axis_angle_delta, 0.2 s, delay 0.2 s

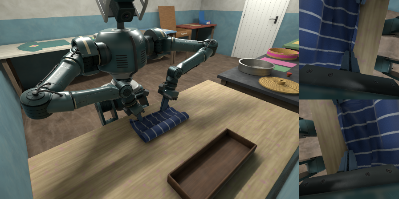R 289 -76 16, 0 36 -93, 100 0 0, 2. L 290 79 16, 0 -35 -94, -100 1 0, 3. Base. Camera 832 -419 525, -68 51 -52, 60 80 -1

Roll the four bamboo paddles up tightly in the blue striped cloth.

right position: 2.0 -0.2 4.1; rotation: -0.17 0.98 -0.11 3.0; gripper: 0.5
left position: 2.1 0.1 4.2; rotation: 0.12 0.99 -0.01 3.3; gripper: 0.6
